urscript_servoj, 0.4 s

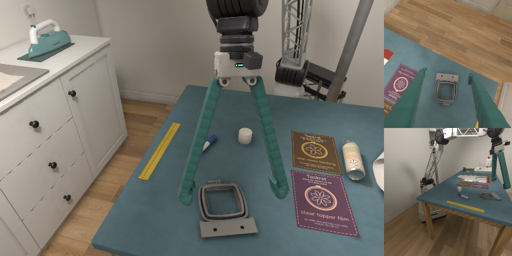R joints -31 34 66 11 66 -37, 925 598 142, 13 28 -95, 91 -42 0, 185. Torso joints 146. Camera 1196 889 613, -40 -70 -60, -87 50 -1
servoj([-0.5375, 0.5853, 1.1503, 0.1892, 1.1492, -0.6540])
rq_move(7)
set_torso([0.146])

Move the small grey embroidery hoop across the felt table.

servoj([-0.5372, 0.5856, 1.1473, 0.1906, 1.1521, -0.6545])
